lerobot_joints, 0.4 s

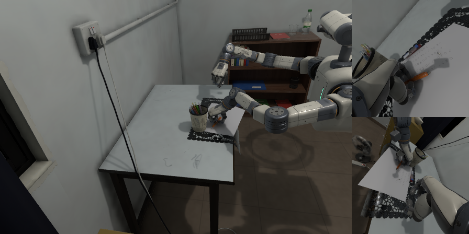R joints 79 46 -55 65 99 -85 -50, 538 -231 861, 4 -1 -100, 41 91 1, 6, tips 18 32 106, 18 62 108, 6 44 74, -10 40 66, -22 39 60. L joints 81 21 -88 84 52 -67 57, 551 6 752, 0 1 -100, -98 22 0, 1, tips 18 -34 106, 19 -55 108, 6 -44 64, -10 -41 57, -21 -41 52. Torso joints 394. Camera 499 1003 1439, 22 -82 -53, -97 -21 -9
{"right_j1.pos": 79.5, "right_j2.pos": 46.0, "right_j3.pos": -55.1, "right_j4.pos": 64.7, "right_j5.pos": 98.8, "right_j6.pos": -85.3, "right_j7.pos": -49.8, "right_grip.pos": 7, "right_thumb_x.pos": 17.5, "right_thumb_y.pos": 31.7, "right_thumb_z.pos": 106.3, "right_index_x.pos": 17.9, "right_index_y.pos": 62.4, "right_index_z.pos": 107.5, "right_middle_x.pos": 6.1, "right_middle_y.pos": 43.5, "right_middle_z.pos": 74.5, "right_ring_x.pos": -10.0, "right_ring_y.pos": 39.9, "right_ring_z.pos": 66.2, "right_little_x.pos": -21.7, "right_little_y.pos": 38.9, "right_little_z.pos": 59.5, "left_j1.pos": 81.5, "left_j2.pos": 21.0, "left_j3.pos": -87.6, "left_j4.pos": 84.0, "left_j5.pos": 51.6, "left_j6.pos": -66.8, "left_j7.pos": 57.0, "left_grip.pos": 1, "left_thumb_x.pos": 17.7, "left_thumb_y.pos": -34.4, "left_thumb_z.pos": 106.2, "left_index_x.pos": 18.6, "left_index_y.pos": -55.4, "left_index_z.pos": 108.2, "left_middle_x.pos": 6.4, "left_middle_y.pos": -44.3, "left_middle_z.pos": 64.1, "left_ring_x.pos": -9.9, "left_ring_y.pos": -41.2, "left_ring_z.pos": 57.5, "left_little_x.pos": -21.5, "left_little_y.pos": -40.6, "left_little_z.pos": 52.1, "t1.pos": 394.0}

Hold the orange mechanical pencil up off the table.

{"right_j1.pos": 79.4, "right_j2.pos": 46.0, "right_j3.pos": -55.1, "right_j4.pos": 64.7, "right_j5.pos": 98.8, "right_j6.pos": -85.2, "right_j7.pos": -49.8, "right_grip.pos": 7, "right_thumb_x.pos": 17.5, "right_thumb_y.pos": 31.5, "right_thumb_z.pos": 106.7, "right_index_x.pos": 17.9, "right_index_y.pos": 62.3, "right_index_z.pos": 107.8, "right_middle_x.pos": 6.1, "right_middle_y.pos": 43.5, "right_middle_z.pos": 74.6, "right_ring_x.pos": -10.0, "right_ring_y.pos": 39.9, "right_ring_z.pos": 66.4, "right_little_x.pos": -21.3, "right_little_y.pos": 39.0, "right_little_z.pos": 59.9, "left_j1.pos": 84.7, "left_j2.pos": 21.1, "left_j3.pos": -87.3, "left_j4.pos": 84.5, "left_j5.pos": 54.6, "left_j6.pos": -68.4, "left_j7.pos": 56.3, "left_grip.pos": 0, "left_thumb_x.pos": 17.8, "left_thumb_y.pos": -39.3, "left_thumb_z.pos": 104.2, "left_index_x.pos": 19.9, "left_index_y.pos": -51.1, "left_index_z.pos": 105.5, "left_middle_x.pos": 6.4, "left_middle_y.pos": -44.3, "left_middle_z.pos": 64.1, "left_ring_x.pos": -10.1, "left_ring_y.pos": -43.3, "left_ring_z.pos": 56.3, "left_little_x.pos": -21.0, "left_little_y.pos": -40.2, "left_little_z.pos": 52.3, "t1.pos": 394.4}
